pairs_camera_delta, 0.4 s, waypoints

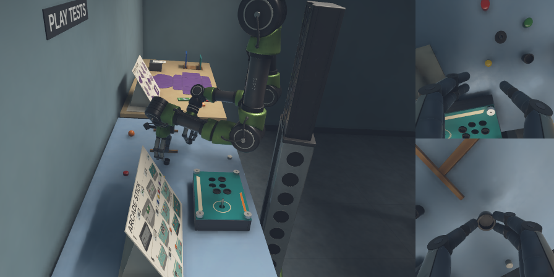R -92 2 1610, -7 88 47, 50 -37 78, 24, tips 0 -20 145, 12 22 146, -12 21 146. L -184 61 1323, -9 88 46, 26 -43 87, 52, tips 0 35 145, 12 -34 147, -12 -34 146. Base. Camera 820, 8 -88 -46

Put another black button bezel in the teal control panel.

R: position x=+35 y=+60 z=-169 rotation rx=-0.1 ry=-8.0 rz=-3.9 grip=-15 thumb thumb_x=+0 thumb_y=+11 thumb_z=-4 index index_x=+0 index_y=-9 index_z=-3 middle middle_x=+0 middle_y=-10 middle_z=-3 | L: position x=+0 y=+0 z=+0 grip=+1 thumb thumb_x=+0 thumb_y=+0 thumb_z=+0 index index_x=+0 index_y=-1 index_z=+0 middle middle_x=+0 middle_y=+0 middle_z=+0 | base forward=+0 left=+0 turn_left=+0.0
